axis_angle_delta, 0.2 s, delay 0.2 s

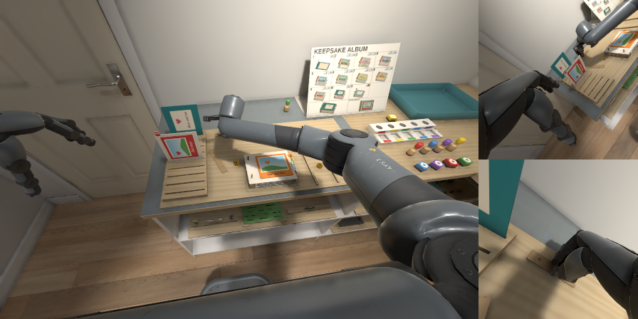R 711 -46 30, 0 0 -100, 100 -8 0, 5, tips 16 34 125, 24 54 125, 6 58 126, -13 41 61. L 372 294 307, 0 1 -100, -94 34 0, 96, tips 17 13 122, 29 -106 123, 6 -107 125, -18 -107 121. Base. Head -8 52. Camera 125 -10 573, 61 -9 -79, -14 -99 0

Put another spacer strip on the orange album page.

right position: 0.1 0.0 1.6; rotation: -0.09 0.95 0.29 0.1; gripper: 0.0; thumb: 0.2 1.6 -0.5; index: -0.1 -0.6 -0.2; middle: 0.0 -0.8 -0.3; ring: 0.0 0.1 -0.4
left position: 0.0 0.0 0.0; thumb: 0.0 0.0 0.0; index: 0.0 0.0 0.0; middle: 0.0 0.0 0.0; ring: 0.0 0.0 0.0
base: 0.0 0.0 0.0
